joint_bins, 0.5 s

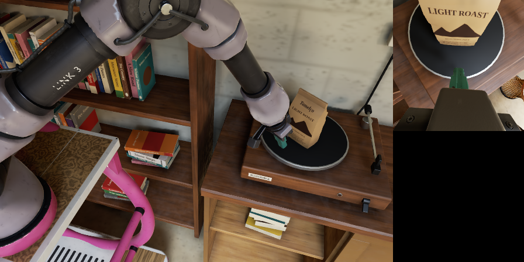R joints -31 49 9 98 4 9 -26, 764 360 44, 28 36 -89, 79 -61 0, 0. Camera 706 -307 708, -21 68 -70, 96 29 -1

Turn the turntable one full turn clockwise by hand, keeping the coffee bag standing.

173 171 169 45 88 204 33 1
